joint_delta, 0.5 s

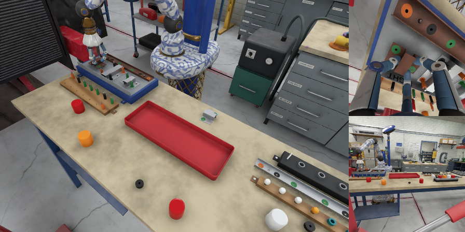R joints 13 26 -18 105 11 50 -127, 455 -207 37, 0 0 -100, 0 100 0, 31, tips 0 -24 150, 20 13 147, -20 13 147. Torso joints 539. Base. Camera 999 682 611, -58 -39 -71, -60 80 5

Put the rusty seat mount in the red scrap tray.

R444447483486480565554485t500517494i495491497m505491497 B500500500
